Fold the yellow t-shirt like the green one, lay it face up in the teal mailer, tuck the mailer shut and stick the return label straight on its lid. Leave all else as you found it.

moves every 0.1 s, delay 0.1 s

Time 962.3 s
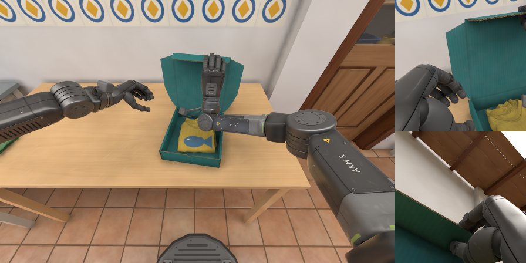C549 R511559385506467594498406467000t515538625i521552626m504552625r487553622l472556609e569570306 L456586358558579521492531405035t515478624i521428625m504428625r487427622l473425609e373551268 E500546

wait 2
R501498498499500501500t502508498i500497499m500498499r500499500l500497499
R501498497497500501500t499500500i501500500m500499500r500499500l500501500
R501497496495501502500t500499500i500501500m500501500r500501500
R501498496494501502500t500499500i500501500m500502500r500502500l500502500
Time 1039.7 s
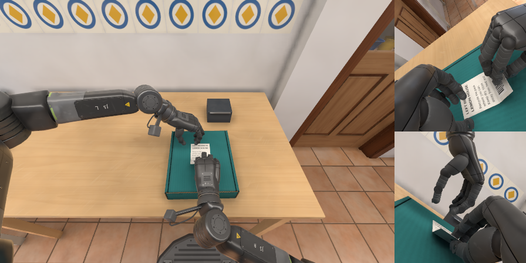C548 R503619316498568573498427568000t516539624i521551625m504551625r488548621l472549609e575630236 L496613334504600500401504488030t515475625i521431625m504430626r487430622l473428609e403550299 E500546

L517512497
L514512498
L511511498
L509509498
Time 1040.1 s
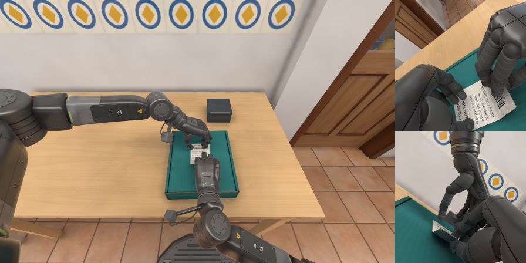C548 R503619316498568573498427568000t516539624i521551625m504551625r488547621l472549609e575630235 L502618333504600500401504488030t515475625i521431625m504430626r487430622l473428609e408552301 E500546

L505506498
Ri500494498m500499499r501495497
L500500500
hold
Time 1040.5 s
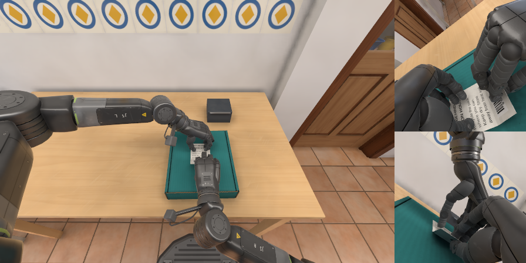C548 R503619316498568573498427568000t516539624i522551625m504551625r488547621l472549609e575630235 L503620332504600500401504488030t515475625i521431625m504430626r487430622l473428609e409553302 E500546

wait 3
L500500501
hold
hold
L500499500
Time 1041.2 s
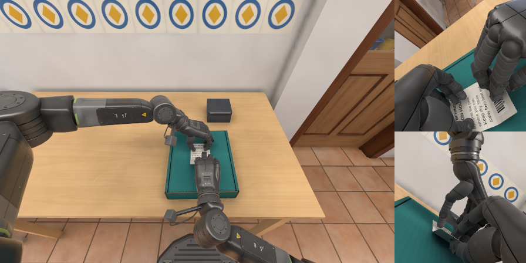C548 R503619316498568573498427568000t516539624i522551625m504551625r488547621l472549609e575630235 L503620332504600500401504488030t515475625i521431625m504430626r487430622l473428609e409553302 E500546

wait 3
L500500500
L500501500
hold
hold
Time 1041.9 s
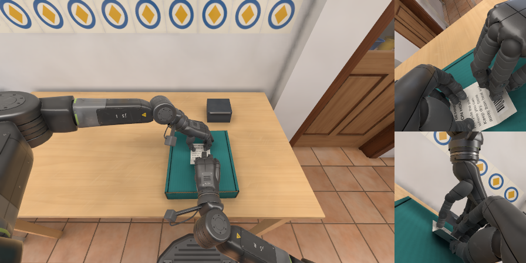C548 R503619316498568573498427568000t516539624i522551625m504551625r488547621l472549609e575630235 L503620332504600500401504488030t515475625i521431625m504430626r487430622l473428609e409553302 E500546

L501500500
Rm500499500r501496498 L501501500
hold
L500501499
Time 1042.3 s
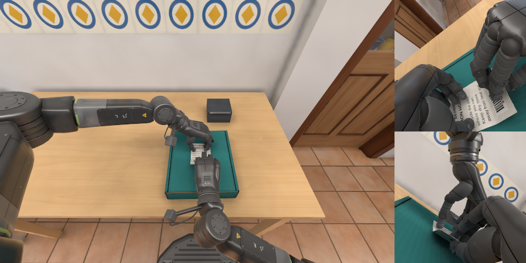C548 R503620317498568573498427568000t516539624i522551626m504551625r488547620l472549609e575630235 L503621333504600500401504488030t515475625i521431625m504430626r487430622l473428609e409554302 E500546

L500499500
L500499500t500501500
hold
hold
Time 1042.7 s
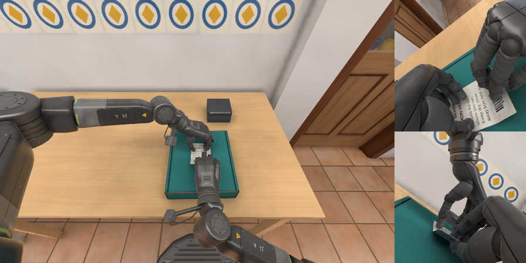C548 R503620317498568573498427568000t516539624i522551626m504551625r488546620l472549609e575630235 L503621333504600500401504488030t515476625i521431625m504430626r487430622l473428609e409553302 E500546

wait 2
L500500499
hold
L500501499
hold
Lt501500500
hold
L501501500
hold
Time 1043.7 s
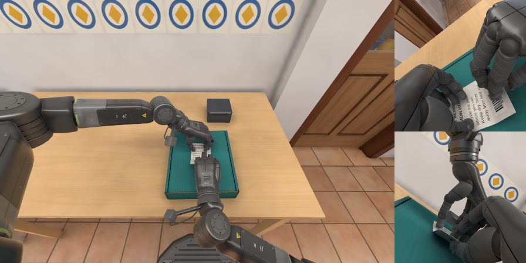C548 R503620317498568573498427568000t516539624i522551626m504551625r488546620l472549609e575630235 L503621333504600500401504488030t515476624i521431625m504430626r487430622l473428609e409554302 E500546

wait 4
Rt500506498i499496498m500499500r500498499
Rt500501500i500499500m500499500r500499500
Rt500499500i500501500m500501500r500501500l500501500
Rt500499500i500502500m500502500r500502500l500502500
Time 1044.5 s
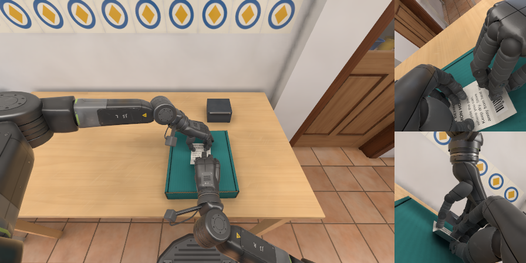C548 R503620317498568573498427568000t516538624i522551626m504551625r488547621l473549609e575630235 L503621333503600500401504488030t515476624i521431625m504430626r487430622l473428609e409553302 E500546

Rt500498500i500504501m500503500r500503500l500503500 L500501499
Rt500498500i500503500m500503500r500503500l500503500
Rt500492500i500509500m500509500r500507500l500511500
Rt499489499i500512500m500511500r500512500l500515500
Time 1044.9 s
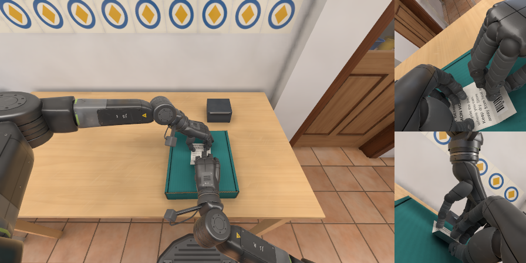C548 R504620317498568573498427568006t516535624i522556626m504557625r488551620l472555609e575630235 L503621332504600500401504488030t515476624i521431625m504430626r487430622l473428609e409554302 E500546

Rt499488499i500509499m500508500l500511500
Rt499488500i499504499r500509501l500506500
Rt499488501
Rr500503501
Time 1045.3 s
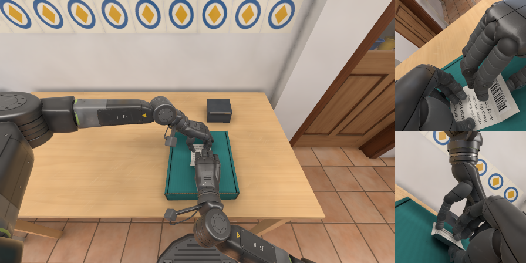C548 R504619317498568574498426568021t516529622i521565625m504564625r488564621l472566609e575630236 L503621332504600500401504488030t516476624i521431625m504430626r487430622l473428609e409554302 E500546

R500500498t499489502l500501500 Lt498500500
R500499498r500501500
R500498497 L500501500
R500497497t499491502
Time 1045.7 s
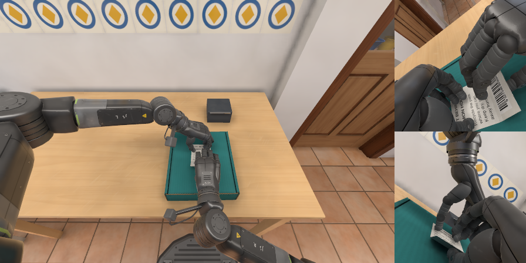C548 R504619317498568574498426568024t515526623i521565625m504564625r488565622l472567609e575630236 L503621332504600500401504488030t516475624i521431625m504430626r487430622l473428609e409554302 E500546

R500497497
R500497496
R501498495t499495501 Lt498501500
R501498494t499497501
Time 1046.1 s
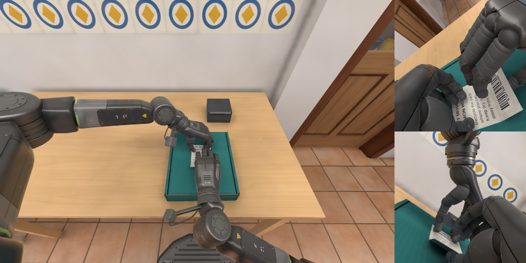C548 R503618316498568574498426568028t515522625i521565625m504564625r487565621l472567609e574630235 L503621332504600500401504488029t516475624i521431625m504430626r487430622l473428609e409554302 E500546

R500498492t499498501
R500498491t499500500 L501500500
R500498489t500501500 Lt498502500
R501499488t501505499 L500501500
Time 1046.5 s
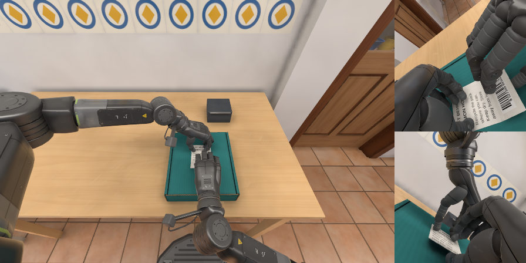C548 R503617312498568573498427568029t514521625i521565625m504564625r487565621l472567609e574631233 L503621332504600500401504488030t515476624i521431625m504430626r487430622l473428609e409554302 E500546

R500498486t501507499
R500497485t501506499 Lt498501500
R500496485
R501495486e502500494
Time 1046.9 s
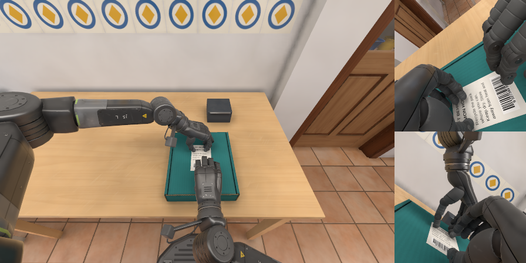C548 R503616306498568574498426568022t515528624i521565625m504564625r487565621l472567609e575631229 L503621332504600500401504488030t515476624i521431625m504430626r487430622l473428609e409554302 E500546

R500494488t500501500
R500494492
R500496495
Lt499502501
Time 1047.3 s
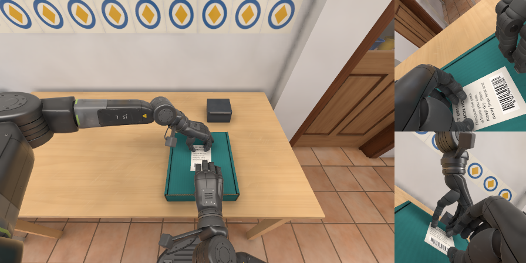C548 R503614302498568573498427568021t515529624i521565625m504564625r487565621l472567609e574631227 L503621332504600500401504488030t515476624i521431625m504430626r487430622l473428609e409554302 E500546

hold
R500499500
hold
hold
L500501500
R500500501
Lt499502500
R500500501
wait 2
R507497502501503500500t500495500i500505500m500505500r500505500l500505500 L500500500
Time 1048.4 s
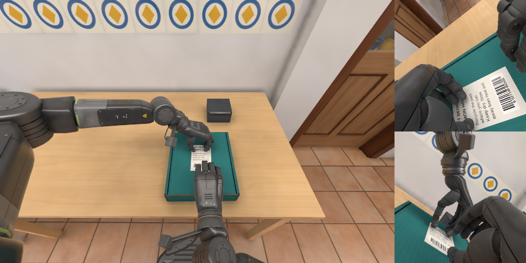C548 R503614302498568573498427568021t515529624i521565625m504564625r487565621l472567609e574631227 L503621332504600500401504488030t515476624i521431625m504430626r487430622l473428609e409554302 E500546

R515495504501505500500t500489500i500510500m500511500r500510500l500511500 L500499500501500501500
R522494506502507499500t500485500i500515500m500514500r500511500l501512500 L500499500502500501500
R525493507502509499500t500483500i500516500m500515500r500513501l500516500 L501498500t500501500
R528493507502511499500t500483500i500517500m500517500r500515501l500514499 L501497500502500500500t501499500
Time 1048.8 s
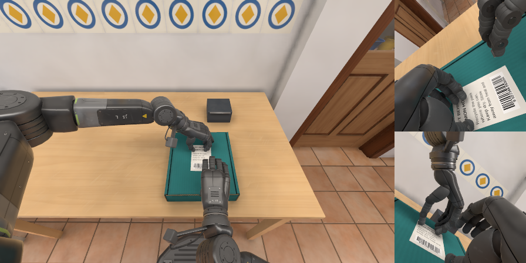C548 R511612304506566575504425566052t515513624i521581625m504580625r487578622l473583610e576630226 L503621332503600502401503488032t514477625i521431625m504430626r487430622l473428609e409553302 E500546

R530493508503511500500t500482500i500515500m500518500r500518500l500513497e507498501 L500497500502500500500
R532493509503511499500t500483499i500516500m500518500r500519499l500513494e511497503 L500498501502500501500
R534493510503512499500t500486499i500511500m500515500r500516499e510497503 L501498503
R534494510503512499500r500511499 L502498504
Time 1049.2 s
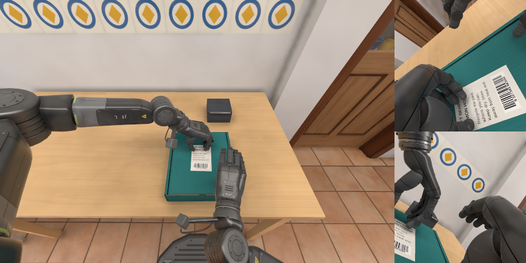C548 R525609308518563575513422562096t515492624i521602625m504603626r487602622l473597606e580629226 L503620333502600505401502488031t515476625i521431625m504430626r487430622l473428609e409552302 E500546

R534494511503511500500t500496499i500504499l499506497 L502499505
R533495511503511499500l499506497 L502499506500500501500
R531496510502510499500l499505497 L502499506
R529496509502510499500 L502499505
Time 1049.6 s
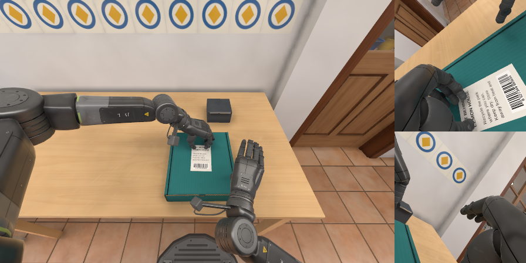C548 R539607313531560574522420556096t515488623i521606624m504606626r487607621l472603603e583628227 L504620335501600504401501488031t515476625i521431625m504430626r487430622l473428609e411552303 E500546

R527496509502509500500e509497505 L501500503
R523497508502508500500e508497506 L501502501
R519498507502506499500 L501503501
R511499504501504499500
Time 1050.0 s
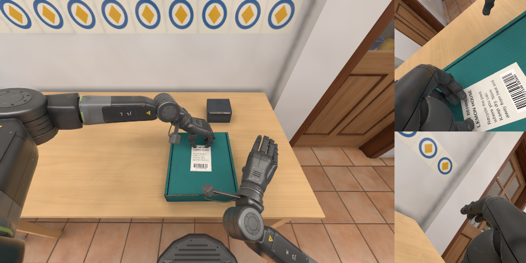C548 R550606316539558572528418551096t515488623i521606624m504606626r487607621l472601604e586627228 L505621336501600504401501488031t515476625i521431625m504430626r487430622l473428609e412553303 E500546

hold
hold
R499499499
hold
hold
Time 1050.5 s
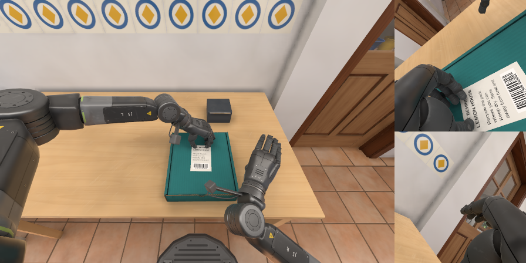C548 R551606316540558571528418550096t515488623i521606624m504606626r487607621l472601604e586627228 L505621337501600504401501488031t515476625i521431625m504430626r487430622l473428609e412553303 E500546

hold
R499499499
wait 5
L500501500
L500502500
L500502499
hold
hold
hold
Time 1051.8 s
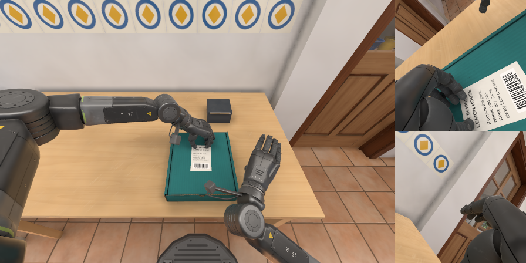C548 R551606316540558571528418550096t515488623i521606624m504606626r487607621l472602604e586627228 L505621337501600505401501488031t515476625i521431625m504430626r487430622l473428609e412553303 E500546

hold
hold
Lt501499500
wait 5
L500500498500500502500
L500499494499500503500t501499499
L500498484
L499498476500500501500t500501500
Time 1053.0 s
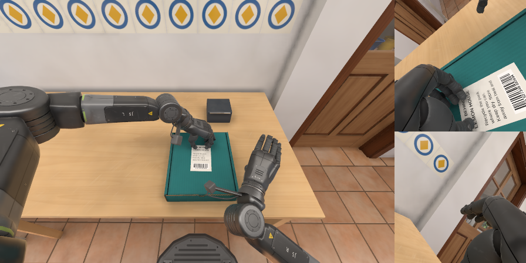C548 R551606316540558571528418550096t515488623i521606624m504606626r487607621l472602603e586627228 L505621335498600504401498488029t516475624i521431625m504430626r487430622l473428609e413552304 E500546

L498499478
L499501486
L499502494
hold
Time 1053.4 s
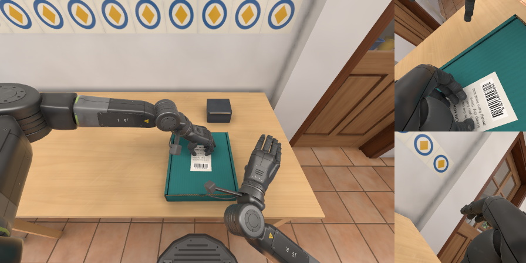C548 R551606316540557571528418550096t515488623i521606624m504606626r487607621l472602603e586627229 L504621328498600504401498488031t515476624i521431625m504430626r487430622l473428609e410550303 E500546

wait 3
L500502499i501499501
hold
hold
L499502499
hold
Li500498500
hold
Li500498500
hold
Li500498501
hold
hold
Li501497500
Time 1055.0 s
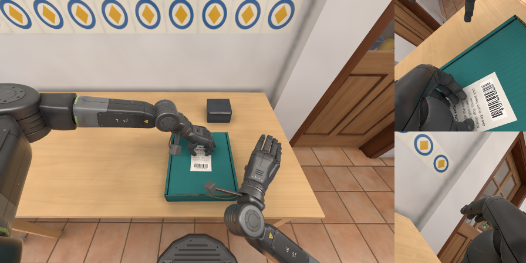C548 R551606316540558571528418550096t515488623i521606624m504606626r487607621l472603603e586627228 L504621328498600504401498488031t515476624i521431625m504430626r487430622l473428609e410550303 E500546

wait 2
L500500498
L500498496500501499500
L499497491i500498501
L500498487i500500501
L502500487i500502500e495521497
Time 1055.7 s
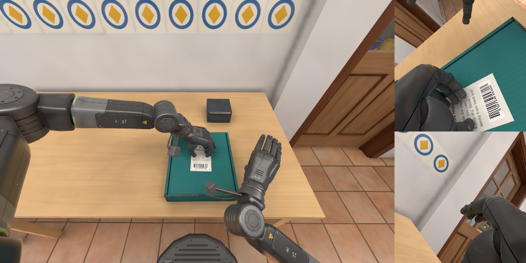C548 R551606316540558571528418550096t515488623i521606624m504606626r487607621l472603603e586627228 L504621325499600504401499489032t515476624i521428626m504430626r487430622l473428609e409549302 E500546

L500501492e491543493
L498502497e492537493
hold
Li499501500
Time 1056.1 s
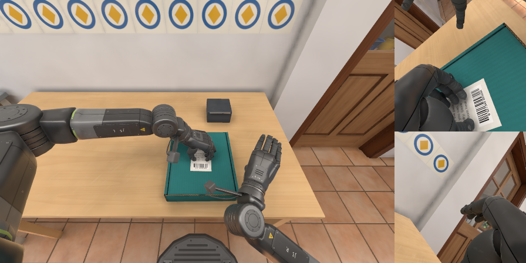C548 R551606316540558571528418550096t515488623i521606624m504606626r487607621l472603603e586627228 L504621322499600504401499489031t515476624i522430626m504430626r487430622l473428609e406561300 E500546

hold
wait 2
Li500500499
L499501500
hold
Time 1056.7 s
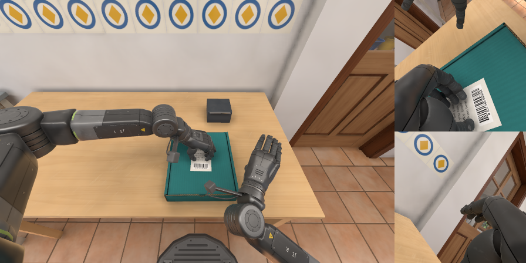C548 R551606316540558571528418550096t515488623i521606624m504606626r487607621l472603603e586627228 L504621322499600504401499489031t515476624i521431625m504430626r487430622l473428609e406561300 E500546

hold
L500501500
Li500500501m500501500
hold
Lt500497499i500499500
L499502500t500499500i500499500
hold
hold
hold
Li501499501
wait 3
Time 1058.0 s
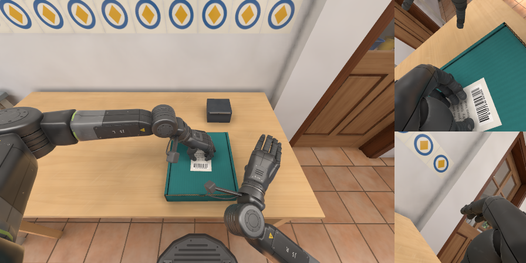C548 R551606316540558571528418550096t515488623i521606624m504606626r487607621l472603603e586627228 L504621322499600504401500489029t515475624i521431625m504431626r487430622l473428609e406561300 E500546

L501500498e500512498
L501498496499499501500e500525495
L501497491499500500500e500541490
L499498489500500500500e501549485
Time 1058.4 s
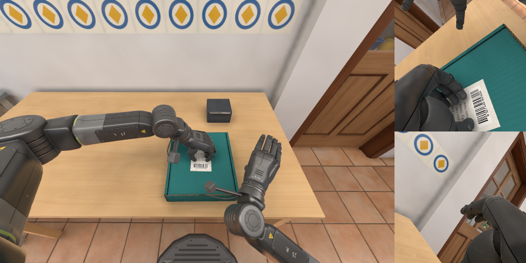C548 R551606316540558571528418550096t515488623i521606624m504606626r487607621l472603603e586627228 L504621321499600503401500488030t515475624i522430626m504431626r487430622l473428609e406571298 E500546

L498500490i499500500e501536488
L499501494
hold
L500501500
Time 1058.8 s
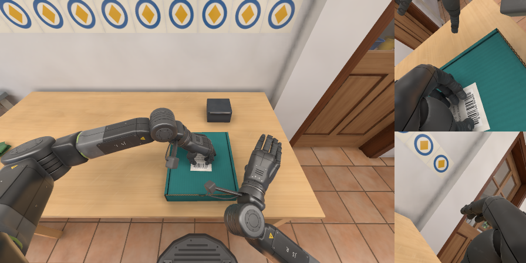C548 R551606316540558571528418550096t515488623i521606624m504606626r487607621l472603603e586627229 L504621318499600504401499488030t515475624i521430626m504431626r487430622l473428609e406580294 E500546

hold
hold
Li500500499
hold
Li501501500
hold
L500501500
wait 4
Li499500500
hold
hold
Li500499500
hold
hold
L499501500
L499500500
L500498499501499500500
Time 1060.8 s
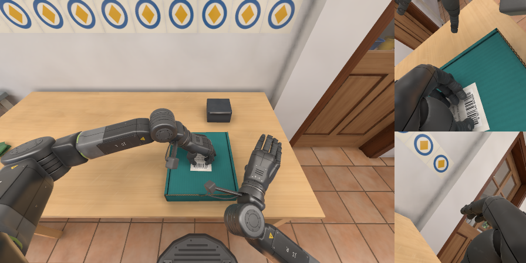C548 R551606316540558571528418550096t515488623i521606624m504606626r487607621l472603603e586627229 L504621318499600504401500488030t515475624i521430625m504431626r487430622l473428609e406580294 E500546

L500497497501499499500e500508496
L500497491501500499500e502520491
L499498488e503526488
L499500490e503519491
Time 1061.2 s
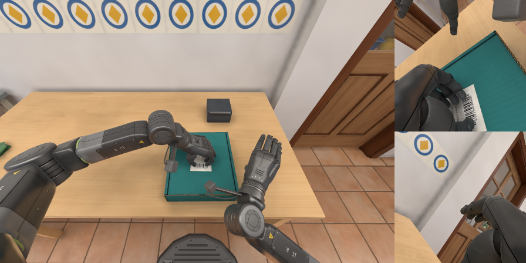C548 R551606316540558571528418550096t515488623i521606624m504606626r487607621l472603603e586627228 L504621315500600505401501487030t515475624i521430625m504431626r487430622l473428609e406587291 E500546

L499501495e501509495
L500501498
hold
hold
L500500500
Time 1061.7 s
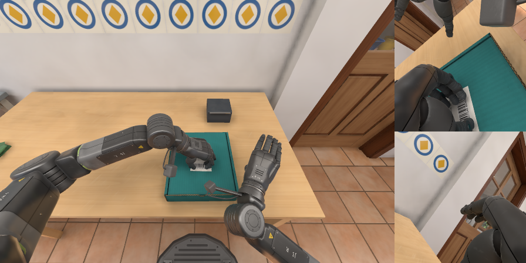C548 R551606316540558571528418550096t515488623i521606624m504606626r487607621l472603603e586627229 L503621314500600505401501488030t515475624i521430625m504431626r487430622l473428609e406589290 E500546

hold
L500500500
L500501500
hold
L500502500
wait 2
Lt500501500
hold
L500501500t499501500
Li500500501
hold
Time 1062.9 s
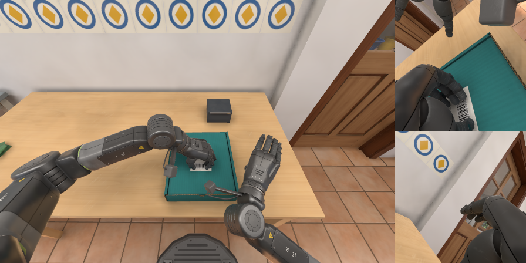C548 R551606316540557571528418550096t515488623i521606624m504606626r487607621l472603603e586627229 L504622314500600505401501488030t515476624i521431626m504431626r487430622l473428609e406589290 E500546

hold
L499501500
Li501499500
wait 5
Li500499499
hold
hold
Lt501500500
Li500501501
hold
hold
L500501500500500499500
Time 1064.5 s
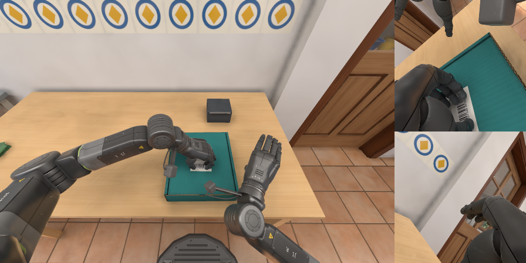C548 R551606316540558571528418550096t515488623i521606624m504606626r487607621l472603603e586627229 L503622314500600505401501488030t515476624i521431626m504431626r487430622l473428609e406589290 E500546

L499501500i499500500
L499501500500500499500
L499501500500500498500
hold
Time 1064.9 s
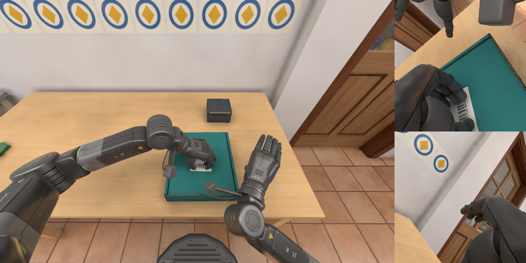C548 R551606316540557571528418550096t515488623i521606624m504606626r487607621l472603603e586627229 L503622314502600505401502488030t515476624i521431626m504431626r487430622l473428609e406590289 E500546

hold
L500501501500500499500i501500500
Lt500500501
hold
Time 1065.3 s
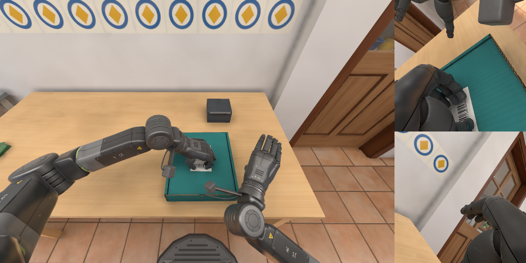C548 R551606316540557571528418550096t515488623i521606624m504606626r487607621l472603603e586627229 L504622314503600505401504488030t515476624i521431626m504431626r487430622l473428609e405590289 E500546

L499501500
hold
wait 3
L500498503
L500496507500500499500t500501500
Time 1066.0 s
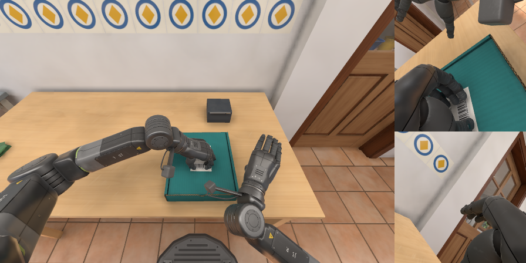C548 R551606316540557571528418550096t515488623i521606624m504606626r487607621l472603603e586627229 L503621314503600505401504488029t515475625i521431626m504431626r487430622l473428609e405590289 E500546

L501496518
L501498526
L500499524
L500500515
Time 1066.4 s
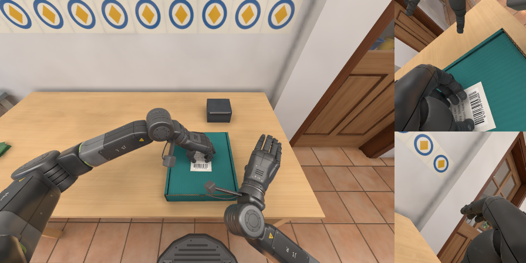C548 R551606316540558571528418550096t515488623i521606624m504606626r487607621l472603603e586627228 L504621322504600505401505488030t515476625i521431626m504431626r487430622l473428609e407589291 E500546

L500501506
hold
L500500500
hold
hold
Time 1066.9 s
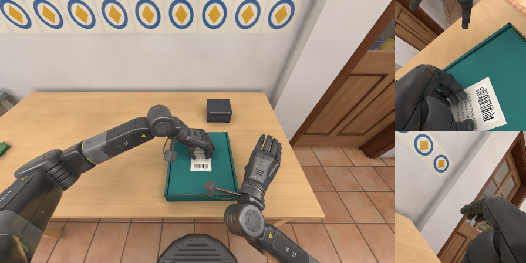C548 R551606316540558571528418550096t515488623i521606624m504606626r487607621l472603603e586627228 L504621324504600505401505488030t515476625i521431626m504431626r487430622l473428609e408589291 E500546

hold
hold
L500501500
L500502500
L500502500
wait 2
Lt500499500
Lt500499499
hold
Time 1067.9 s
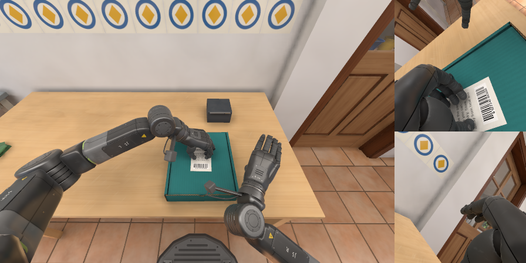C548 R551606316540558571528418550096t515488623i521606624m504606626r487607621l472603603e586627229 L504622324504600505401505488030t515476624i521431626m504431626r487430622l473428609e408589291 E500546

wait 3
L500501500500500501500
L501498502499500504500
L502496507499501507500
L503495520499501505500t500500501
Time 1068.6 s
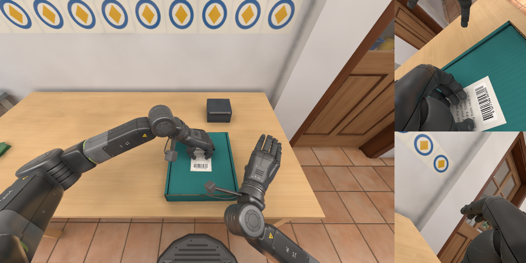C548 R551606316540557571528418550096t515488623i521606624m504606626r487607621l472603603e586627229 L504621325500600504401501488030t515476624i521431626m504431626r487430622l473428609e411587293 E500546

L503498530
L502499528
L501500517
L500500508
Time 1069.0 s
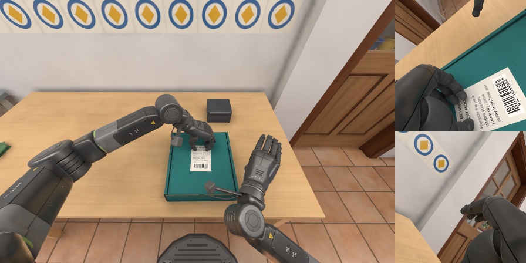C548 R551606316540558571528418550096t515488623i521606624m504606626r487607621l472603603e586627228 L505621335497600503401497488030t515476625i521431626m504431626r487430622l473428609e416585297 E500546

hold
hold
hold
hold
hold
